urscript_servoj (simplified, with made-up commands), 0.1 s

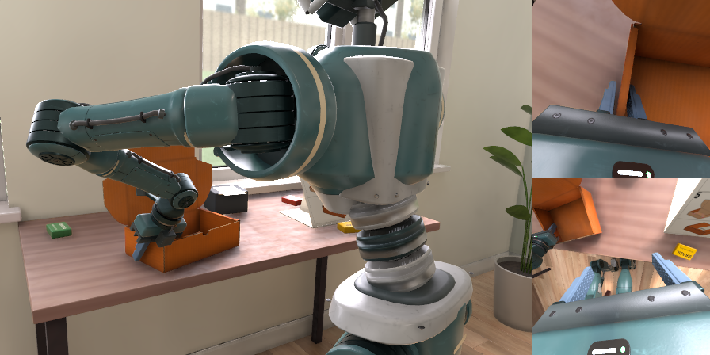R joints 125 77 -102 129 -71 89 -126, 343 -266 296, 15 17 -97, 1 -98 -17, 103. L joints 82 28 -117 106 37 -69 95, 493 117 22, 56 9 -82, -2 -99 -13, 19. Torso joints 345. Base. Camera -316 641 410, 63 -75 -20, -76 -65 4
right: servoj([2.1739, 1.3387, -1.7752, 2.2512, -1.2325, 1.5544, -2.2018])
right: rq_move(17)
left: servoj([1.4386, 0.4874, -2.0434, 1.8424, 0.6427, -1.2082, 1.6620])
left: rq_move(211)
set_torso([0.345])
set_base([0.000, 0.000, 0.0000])

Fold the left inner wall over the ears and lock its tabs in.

right: servoj([2.1712, 1.3303, -1.7766, 2.2397, -1.2311, 1.5540, -2.2055])
left: servoj([1.3993, 0.4624, -2.0673, 1.8029, 0.5802, -1.2155, 1.7017])
set_torso([0.344])
set_base([0.000, 0.000, -0.0002])
